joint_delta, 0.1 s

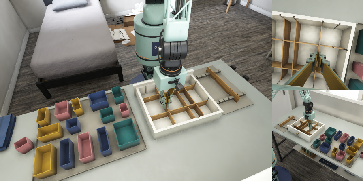R joints 18 44 123 0 13 -17, 631 -193 52, 0 0 -100, -3 -100 0, 3. Torso joints 150. Camera 1055 -462 713, -64 18 -75, 32 95 -5

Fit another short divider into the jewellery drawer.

R500500500500500500510
